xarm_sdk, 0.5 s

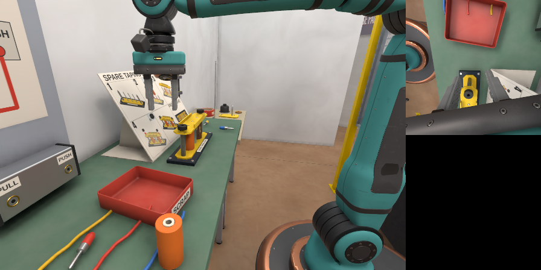R 575 89 198, 0 1 -100, 98 21 1, 46. Camera 377 552 303, 19 -92 -35, -98 -21 0
arm.set_servo_cartesian([575.2, 88.6, 198.3, 179.7, -0.5, 102.4])
arm.set_gripper_position(353)

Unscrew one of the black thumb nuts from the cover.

arm.set_servo_cartesian([561.0, -2.9, 146.8, 180.0, 0.2, 48.4])
